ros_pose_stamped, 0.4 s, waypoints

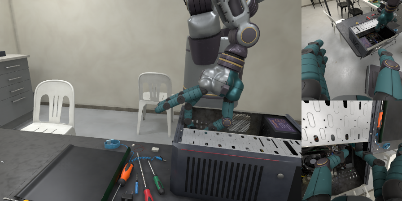R 382 -525 151, -16 -30 -94, -71 -63 32, 22, tips 0 -26 232, 37 164 207, 0 24 234, -37 165 206. L 621 -3 386, 20 -82 -54, -97 -23 -1, 202, tips 0 120 232, 37 -117 234, 0 -117 234, -37 -117 234. Camera 852 -1088 489, -77 56 -31, 58 81 2
right_pose: {position: {x: 0.3821, y: -0.5251, z: 0.1514}, orientation: {x: 0.902, y: -0.395, z: -0.014, w: 0.172}}
right_gripper: {position: 0.0219}
right_thumb: {thumb_x: 0.0000, thumb_y: -0.0261, thumb_z: 0.2316}
right_index: {index_x: 0.0368, index_y: 0.1640, index_z: 0.2068}
right_middle: {middle_x: 0.0000, middle_y: 0.0241, middle_z: 0.2342}
right_ring: {ring_x: -0.0368, ring_y: 0.1647, ring_z: 0.2060}
left_pose: {position: {x: 0.6211, y: -0.0032, z: 0.3863}, orientation: {x: 0.686, y: -0.545, z: 0.379, w: 0.297}}
left_gripper: {position: 0.2017}
left_thumb: {thumb_x: 0.0000, thumb_y: 0.1196, thumb_z: 0.2318}
left_index: {index_x: 0.0368, index_y: -0.1169, index_z: 0.2345}
left_middle: {middle_x: 0.0000, middle_y: -0.1169, middle_z: 0.2345}
left_ring: {ring_x: -0.0368, ring_y: -0.1169, ring_z: 0.2345}

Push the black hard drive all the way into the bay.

right_pose: {position: {x: 0.3823, y: -0.5252, z: 0.1516}, orientation: {x: 0.903, y: -0.394, z: -0.012, w: 0.173}}
right_gripper: {position: 0.0222}
right_thumb: {thumb_x: 0.0000, thumb_y: -0.0265, thumb_z: 0.2317}
right_index: {index_x: 0.0369, index_y: 0.1641, index_z: 0.2067}
right_middle: {middle_x: 0.0000, middle_y: 0.0239, middle_z: 0.2352}
right_ring: {ring_x: -0.0369, ring_y: 0.1646, ring_z: 0.2061}
left_pose: {position: {x: 0.6212, y: -0.0033, z: 0.3862}, orientation: {x: 0.686, y: -0.545, z: 0.380, w: 0.297}}
